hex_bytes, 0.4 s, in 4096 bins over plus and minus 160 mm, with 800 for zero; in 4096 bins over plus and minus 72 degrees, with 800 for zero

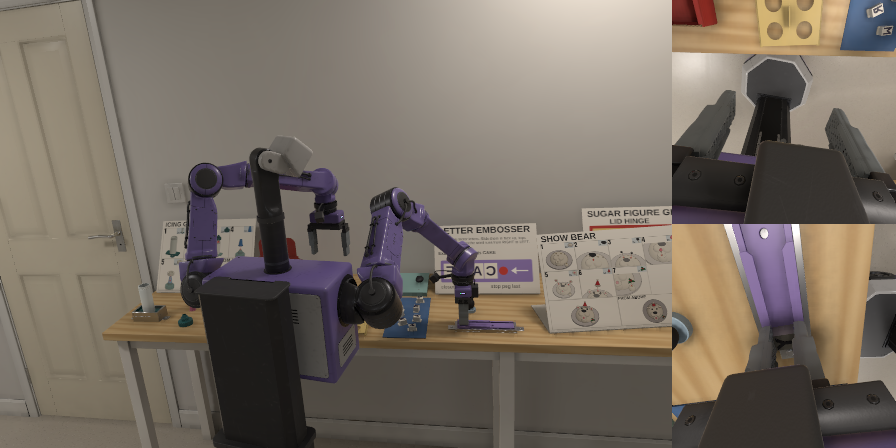R 327 804 1528, 0 100 0, -22 0 -98, 21. L -69 541 1537, 0 100 0, 93 0 -38, 94. Base. Camera 837, -3 29 96, 100 9 0

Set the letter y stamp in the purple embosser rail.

800800800800804802AC6800800800800800800000800800800
